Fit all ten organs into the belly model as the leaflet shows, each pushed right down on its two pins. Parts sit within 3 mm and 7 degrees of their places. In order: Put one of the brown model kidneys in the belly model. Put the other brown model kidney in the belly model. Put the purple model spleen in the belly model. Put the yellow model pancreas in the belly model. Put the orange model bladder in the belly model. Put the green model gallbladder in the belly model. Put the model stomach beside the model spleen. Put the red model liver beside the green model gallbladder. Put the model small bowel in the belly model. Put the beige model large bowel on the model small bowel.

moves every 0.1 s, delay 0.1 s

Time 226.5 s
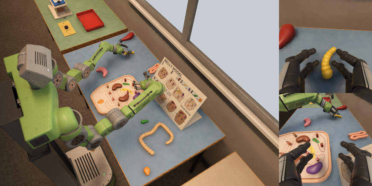C553 R507795499462559571588500547080t518453646i518548647m482545647r482455647e470767407 L479822611569558545554501416060t518539647i518464647m482477647r482523647e403780513

Lm500506499
Lm500506499r500493499
Lm500509498r500490498
Lm500513497r500487497
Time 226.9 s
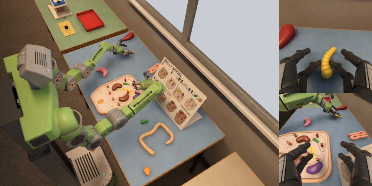C553 R507794499462559571588500547080t518453646i518548647m482545647r482455647e470767407 L479822611569558545554501416082t518549647i518451647m482482648r482518648e403780513

Lm500515495r500485496
Lm500517494r500483494
Lr500484494
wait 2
L500487497
L502475493500501500500
L510472478500506500500
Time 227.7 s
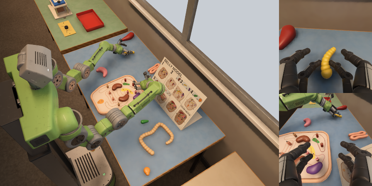C553 R507795499462559571588500547080t518453646i518548647m482545647r482455647e470767407 L480819611569558545554501416082t518549647i518451647m482482648r482517648e403780513

L518477461500510500500
L521481451500513499500
L521484448500514499500
L520487447500515500500e502509481
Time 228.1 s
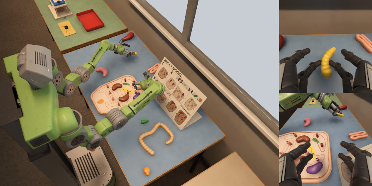C553 R507794499461559571588500547080t518453646i518548647m482545647r482455647e470767407 L487810594574557534541501409082t518549647i518451647m482482648r482517648e403782506

L519488446500515500500e502509482
L517490445499516500500e501508483
L514490444499516499500
L511490443499516499500
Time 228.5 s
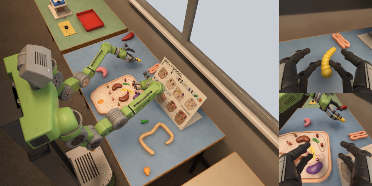C553 R507794499461559571588500547080t518453646i518548647m482545647r482455647e470767407 L494806571580557518521501402082t518549647i518451647m482482648r482517648e402786498

L510491443499516500500
L507491445500515500500
L505492447500514500500
L503494457499512500500
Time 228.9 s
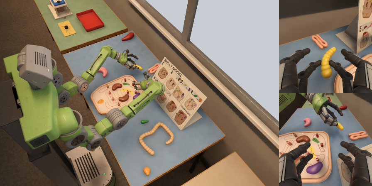C553 R507795499461559571588500547080t518453646i518548647m482545647r482455647e470767407 L498802548582557501501501400082t518549647i518451647m482482648r482517648e401788489

L502496470499509499500
L501497484499505499500
L500499494
L499499498
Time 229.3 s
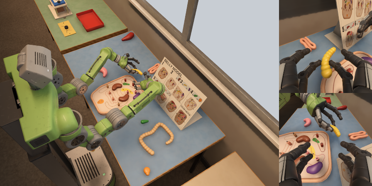C553 R507794499462559571588500547080t518453646i518548647m482545647r482455647e470767407 L498801537582557493491501400082t518549647i518451647m482482648r482517648e400789485

L499499499500501500500
hold
B499499500
B493495500
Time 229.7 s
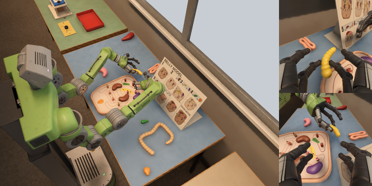C553 R507794499462559571588500547080t518453646i518548647m482545647r482455647e470767407 L498801537582557492490500401082t518549647i518451647m482482648r482517648e400789485

B481488500
B468480500
B458473500
B454470500
